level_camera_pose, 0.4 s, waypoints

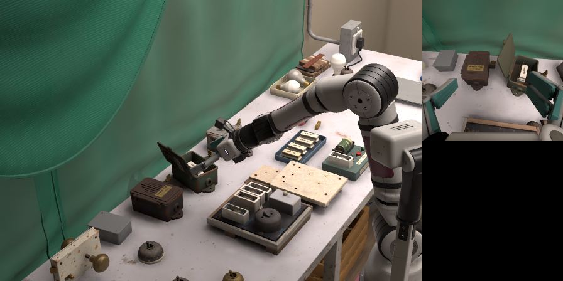R -53 1067 1682, -71 61 36, 47 2 88, 120. Camera 1236, -2 51 86, 100 3 0
R487767670429561536547502588120

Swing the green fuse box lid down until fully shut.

R485767671430561538550502587120
